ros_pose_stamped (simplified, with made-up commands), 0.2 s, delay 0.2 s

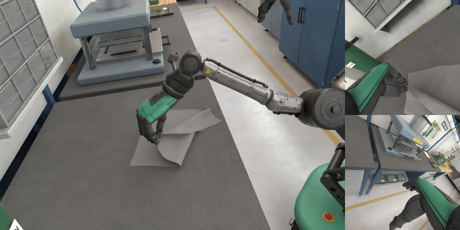R 428 48 379, 0 0 -100, 100 0 0, 96, tips 15 -12 123, 21 106 124, 4 106 125, -13 107 122, -28 104 102. L 467 695 264, 4 6 -100, -55 -83 -7, 0, tips 15 -39 125, 22 -51 126, 4 -50 126, -13 -47 122, -28 -49 109. Camera 14 1053 706, 60 -57 -56, -75 -65 -14
right_pose: {position: {x: 0.4280, y: 0.0480, z: 0.3794}, orientation: {x: -0.707, y: -0.707, z: 0.000, w: 0.000}}
right_gripper: {position: 0.0960}
right_thumb: {thumb_x: 0.0149, thumb_y: -0.0120, thumb_z: 0.1231}
right_index: {index_x: 0.0211, index_y: 0.1056, index_z: 0.1242}
right_middle: {middle_x: 0.0039, middle_y: 0.1063, middle_z: 0.1253}
right_ring: {ring_x: -0.0126, ring_y: 0.1067, ring_z: 0.1216}
right_little: {little_x: -0.0282, little_y: 0.1043, little_z: 0.1022}
left_pose: {position: {x: 0.4673, y: 0.6949, z: 0.2645}, orientation: {x: -0.956, y: 0.290, z: -0.013, w: 0.033}}
left_gripper: {position: 0.0000}
left_thumb: {thumb_x: 0.0146, thumb_y: -0.0393, thumb_z: 0.1254}
left_index: {index_x: 0.0217, index_y: -0.0508, index_z: 0.1258}
left_middle: {middle_x: 0.0044, middle_y: -0.0504, middle_z: 0.1263}
left_ring: {ring_x: -0.0127, ring_y: -0.0473, ring_z: 0.1219}
left_little: {little_x: -0.0277, little_y: -0.0493, little_z: 0.1094}

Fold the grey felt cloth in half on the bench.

right_pose: {position: {x: 0.4282, y: 0.0480, z: 0.3795}, orientation: {x: -0.707, y: -0.707, z: 0.000, w: 0.000}}
left_pose: {position: {x: 0.4784, y: 0.7149, z: 0.2367}, orientation: {x: -0.954, y: 0.301, z: 0.001, w: 0.007}}
left_thumb: {thumb_x: 0.0173, thumb_y: -0.0608, thumb_z: 0.1174}
left_index: {index_x: 0.0199, index_y: -0.0385, index_z: 0.1209}
left_middle: {middle_x: 0.0048, middle_y: -0.0433, middle_z: 0.1226}
